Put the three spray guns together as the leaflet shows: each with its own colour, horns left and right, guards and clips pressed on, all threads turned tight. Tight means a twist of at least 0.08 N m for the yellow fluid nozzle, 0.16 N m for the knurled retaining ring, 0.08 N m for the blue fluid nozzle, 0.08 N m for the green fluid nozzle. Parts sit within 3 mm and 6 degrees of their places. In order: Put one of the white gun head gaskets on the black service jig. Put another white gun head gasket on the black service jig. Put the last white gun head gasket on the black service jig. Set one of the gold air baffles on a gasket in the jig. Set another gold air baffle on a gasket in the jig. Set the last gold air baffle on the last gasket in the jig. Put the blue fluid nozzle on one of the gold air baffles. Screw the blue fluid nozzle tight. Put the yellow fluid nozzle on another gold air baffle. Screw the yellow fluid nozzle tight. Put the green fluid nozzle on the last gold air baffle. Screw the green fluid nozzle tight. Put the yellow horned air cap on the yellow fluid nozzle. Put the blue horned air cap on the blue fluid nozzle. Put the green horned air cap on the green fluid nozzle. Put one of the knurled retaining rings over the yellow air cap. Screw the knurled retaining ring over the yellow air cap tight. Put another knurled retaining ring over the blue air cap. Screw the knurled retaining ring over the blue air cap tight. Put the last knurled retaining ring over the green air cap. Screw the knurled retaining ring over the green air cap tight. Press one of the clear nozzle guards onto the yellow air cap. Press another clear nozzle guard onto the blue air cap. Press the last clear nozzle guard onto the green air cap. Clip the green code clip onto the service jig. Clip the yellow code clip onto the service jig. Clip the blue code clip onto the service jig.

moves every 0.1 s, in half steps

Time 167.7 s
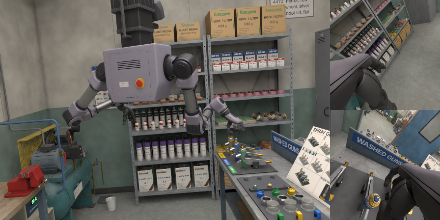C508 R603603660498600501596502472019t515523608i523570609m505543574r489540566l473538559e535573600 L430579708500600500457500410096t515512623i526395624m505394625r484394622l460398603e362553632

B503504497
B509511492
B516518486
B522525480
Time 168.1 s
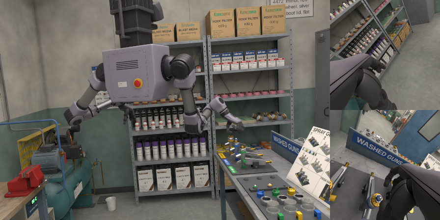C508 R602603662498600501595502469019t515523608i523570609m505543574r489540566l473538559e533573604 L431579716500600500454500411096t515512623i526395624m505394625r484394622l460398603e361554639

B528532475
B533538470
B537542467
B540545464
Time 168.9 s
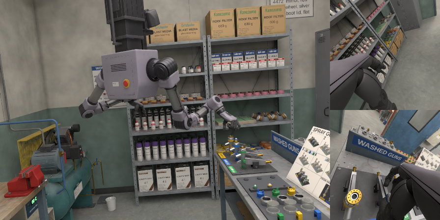C508 R600603681498600501586503450019t515523608i523570609m505543574r489540566l473538559e521573637 L445579771500600500436500423096t515512623i526395624m505394625r484394622l460398603e360554708

B543548461
B540545464
R502500499 B536541467
B532537471
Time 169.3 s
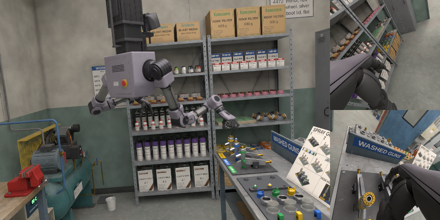C508 R601603691498600502580503441019t515523608i523570609m505543574r489540566l473538559e517573656 L456579796500600500428500430096t515512623i526395624m505394625r484394622l460398603e365554745

B527531475
B522525480
B515518486
B509510492
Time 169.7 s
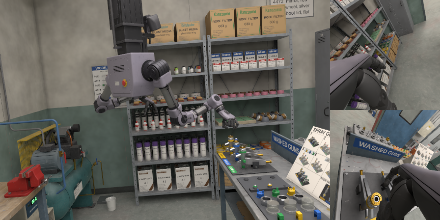C508 R602603695498600502577502436019t515523608i523570609m505543574r489540566l473538559e516573667 L463579809500600500425500434096t515512623i526395624m505394625r484394622l460398603e370554765

hold
hold
hold
hold
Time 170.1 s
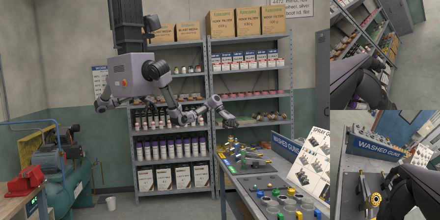C508 R602603695498600501577502436019t515523608i523570609m505543574r489540566l473538559e516573668 L463579809500600500424500434096t515512623i526395624m505394625r484394622l460398603e370553766

hold
hold
R501502476t501502500i500498500
R504504446t501504499i500497499m500500499
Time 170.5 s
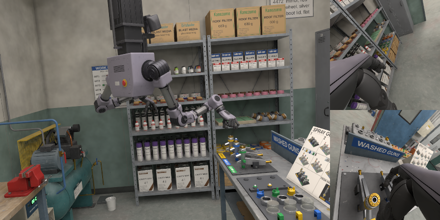C508 R602604692498600502577502436018t515524608i523569609m505543574r489540566l473538559e516574666 L463579809500600500424500435096t515512623i526395624m505394625r484394622l460398603e370553766

R504506415t500501500i500499500m500500501
R506508398t500503499i500497499m500500499
R507508393500502500500t500507498i499493497m500500497r500500498l500500498
R508508390t500499500i500499500m500501500r500500501l500500501
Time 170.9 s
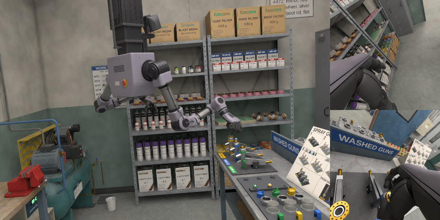C508 R604605670498600502576502436010t516529607i522564607m505544572r489540565l473538558e517577647 L463579809500600500424500435096t515512623i526395624m505394625r484394622l460398603e370553766

R508508387t500497501i500503502m500500501r500500501l500500501
R508508387m500500502
R508510390
R508512390
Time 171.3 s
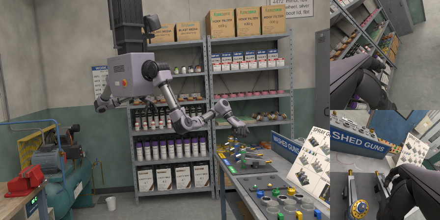C508 R606608645498600502576502436016t515525608i523568610m505544574r489540566l473538560e520575619 L463579809500600500424500435096t515512623i526395624m505394625r484394622l460398603e370553766

R508512387
R508512387
R507514393500502500500
R507516393
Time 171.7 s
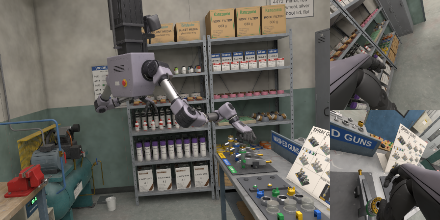C508 R607611621498600502576502435017t516525608i523568610m505544574r489540566l473538560e523559590 L463579809500600500424500435096t515512623i526395624m505394625r484394622l460398603e370553766

R508522390
R509524391
R508528394500502500500
R508530394
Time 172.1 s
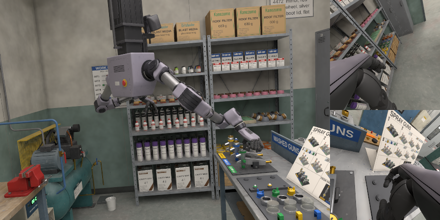C508 R609617597498600502575502434017t516525608i523568610m505544574r489540566l473538560e527536572 L463579809500600500424500435096t515512623i526395624m505394625r484394622l460398603e370553766

R508530397
R507530395500502500500
R507530395
R507532393
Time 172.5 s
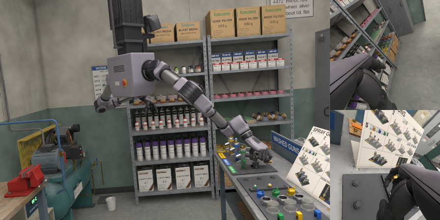C508 R611623574498600502575503434017t516525608i523568610m505544574r489540566l473538560e529527568 L463579809500600500424500435096t515512623i526395624m505394625r484394622l460398603e370553766

R507534395
R506536398
R506538417
R504540441
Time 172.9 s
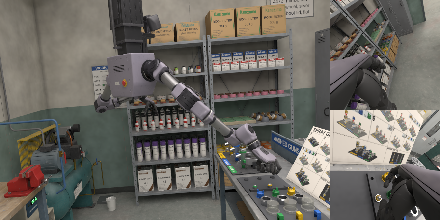C508 R613631554498600502575503434017t516525608i523568610m505544574r489540566l473538560e526536571 L463579809500600500424500435096t515512623i526395624m505394625r484394622l460398603e370553766

R502536470
R499530493
R500518503
hold
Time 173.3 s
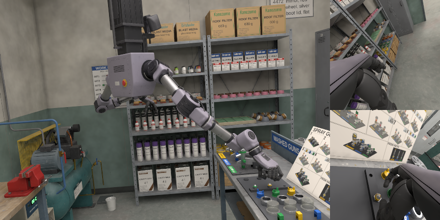C508 R613636552498600502575503434017t516525608i523568610m505544574r489540566l473538560e525544577 L463579809500600500424500435096t515512623i526395624m505394625r484394622l460398603e370554766

hold
hold
R500516500
R500530500
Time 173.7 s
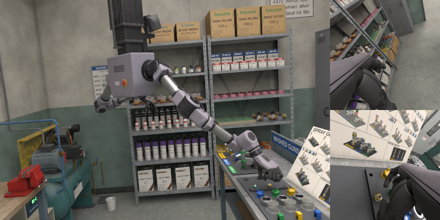C508 R613639551498600502575503434017t516525608i523568610m505544574r489540566l473538560e526546578 L463579809500600500424500435096t515512623i526395624m505394625r484394622l460398603e370554766

R500534503
R501530502
R502522499
R500516500
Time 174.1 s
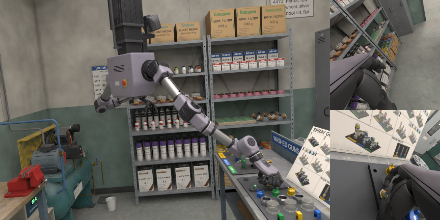C508 R613644552498600502575503434017t516525608i523568610m505544574r489540566l473538560e527552585 L463579809500600500424500435096t515512623i526395624m505394625r484394622l460398603e370554766

R500510500
hold
hold
Rt500502500i500499500
Rt500505500i500495500
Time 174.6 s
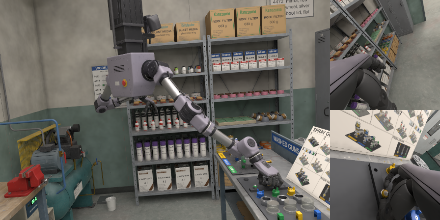C508 R613645552498600502575502434015t516525608i523568609m505544574r489540566l473538560e528554587 L463579809500600500424500435096t515512623i526395624m505394625r484394622l460398603e370554766

hold
Ri500495500
Ri500495500
Rt500501500i500495500
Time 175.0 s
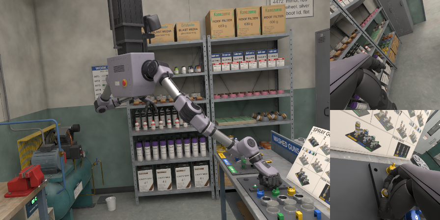C508 R613645552498600502575503434008t515529608i522561609m505544574r489540566l473538560e528554587 L463579809500600500424500435096t515512623i526395624m505394625r484394622l460398603e370554766

Rt500498500i500500501
Rt500501499i500499499r500500499l500500499
Rt501504498i500497498m500500497r500500497l500500498
Rt501506498i500495497l500500497
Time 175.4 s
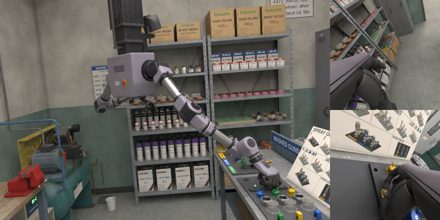C508 R613645552498600502575503434008t516529608i522560609m505544572r489540564l473538558e528554587 L463579809500600500424500435096t515512623i526395624m505394625r484394622l460398603e370554766

Rm500500497r500500497
R500494500t501507499i500494498m500500497r500500497l500500498
R500488500m500500497l500500498
R499480498i499493497m500500497r500500497l500500498
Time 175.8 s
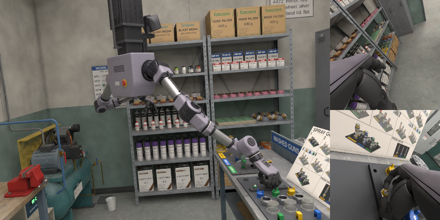C508 R613644552498600502575502434007t516530608i522560610m505544569r489540561l473538555e527553585 L463579809500600500424500435096t515512623i526395624m505394625r484394622l460398603e370553766

R500472500m500500497l500500498
R502462499m500500497r500501497l500501498
R501454502
R500450523501492502500m500500497r500501498l500501498
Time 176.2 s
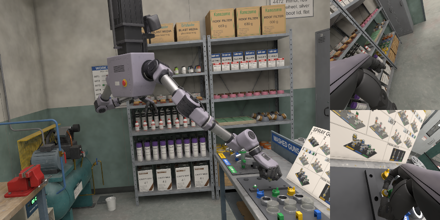C508 R613635552498600501575502434007t516530608i522560610m505544565r488541558l473539553e525544577 L463579809500600500424500435096t515512623i526395624m505394625r484394622l460398603e370553766

R498452550501484502500
R497458576500478500500m500501498r500501498l500501498
R495462598500472500500
R496470608503468500500
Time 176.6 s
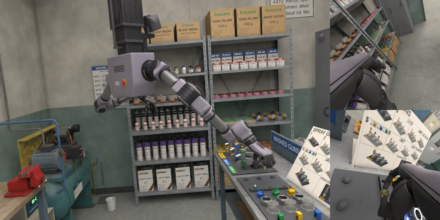C508 R612626570498600500586502449007t516530608i522560610m505545563r488542556l472540551e526530568 L463579809500600500424500435096t515512623i526395624m505394625r484394622l460398603e370553766

R498474611503464500500
R501476611501460502500
R502474610501460502500
R505472610503460500500
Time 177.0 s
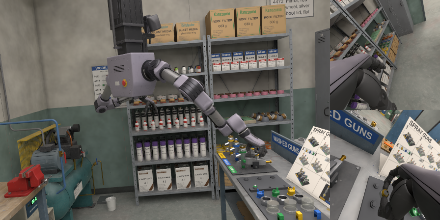C508 R612620594497600500597503475007t516530608i522560610m505545563r488542556l472540551e530524567 L463579809500600500424500435096t515512623i526395624m505394625r484394622l460398603e370554766

R508468608500462500500
R510464607500462500500
R506462602503462500500
R499460595503460500500
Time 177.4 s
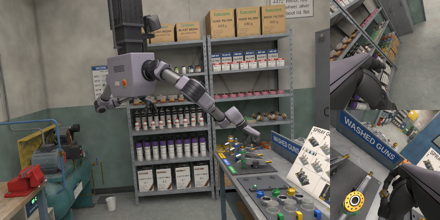C508 R613612617497600500600503504007t516530608i522560610m505545563r488542556l472540551e532525569 L463579809500600500424500435096t515512623i526395624m505394625r484394622l460398603e370554766

R491462589500460500500
R483470579500462500500
R477480574501462502500
R478488563501462502500
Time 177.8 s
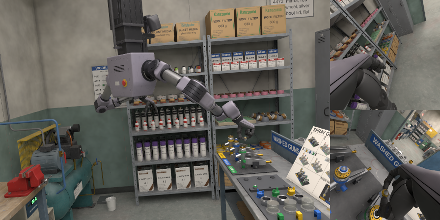C508 R609606634497600499594503533007t516530608i522560610m505545563r488542556l472540551e534526571 L463579809500600500424500435096t515512623i526395624m505394625r484394622l460398603e370554766

R481492553500462500500
R487494548500462500500
R490496549500462500500
R494494548502462499500
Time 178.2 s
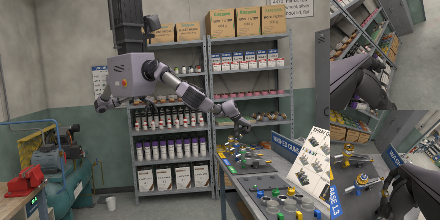C508 R606605645498600498581503558007t516530608i522560610m505545563r488542556l472540551e532534574 L463579809500600500424500434096t515512623i526395624m505394625r484394622l460398603e370554766

R496494547500460500500
R497494548500460500500
R498494552501460502500
R497494551500462500500
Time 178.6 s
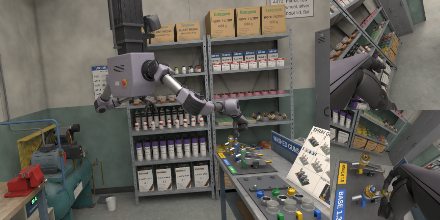C508 R605604655498600498560503580007t516530608i522560610m505545563r488542556l472540551e533543580 L463579809500600500424500434096t515512623i526395624m505394625r484394622l460398603e370554766

R498496552500462500500
R498498552500462500500
R498500552500460500500
R497502551500462500500
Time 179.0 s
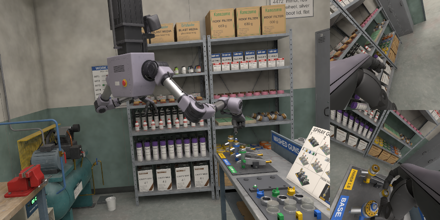C508 R605604667499600497534503594007t516530608i522560610m505545563r488542556l472540551e535554593 L463579809500600500424500434096t515512623i526395624m505394625r484394622l460398603e370554766

R497504551500462500500
R496506554500462500500
R496506554500462500500
R496506557500462500500
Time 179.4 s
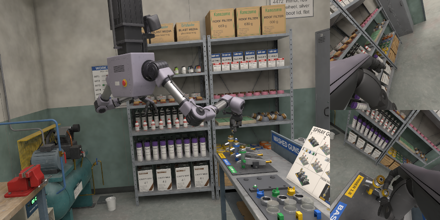C508 R604605679500600498506502600007t516530608i522560610m505545563r488542556l472540551e537562609 L463579809500600500424500434096t515512623i526395624m505394625r484394622l460398603e370554766

R496506557500462500500
R497506558500462500500
R498506555499462498500
R496510549499462498500
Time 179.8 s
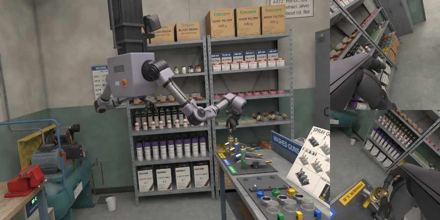C508 R603607691501600498477503597007t516530608i522560610m505545563r488542556l472540551e541565629 L463579809500600500424500434096t515512623i526395624m505394625r484394622l460398603e370554766

R497514541500464500500
R499520521500478500500
R501522507
R499516498
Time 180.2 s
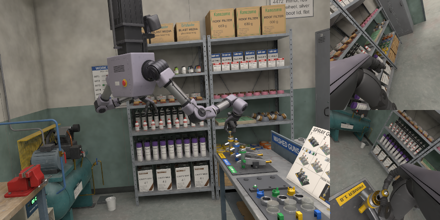C508 R602611695501600498464503593007t516530608i522560610m505545563r488542556l472540551e542565639 L463579809500600500424500435096t515512623i526395624m505394625r484394622l460398603e370554766

hold
hold
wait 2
R502504499
R503508498
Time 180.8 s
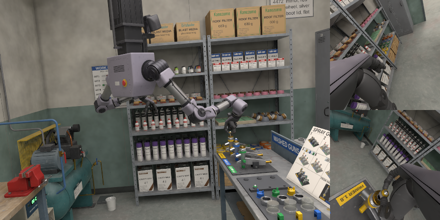C508 R603611695501600498464503593007t516530608i522560610m505545563r488542556l472540551e542565639 L463579809500600500424500435096t515512623i526395624m505394625r484394622l460398603e370554766

R502510499
R501510502
R500510500
R500508500
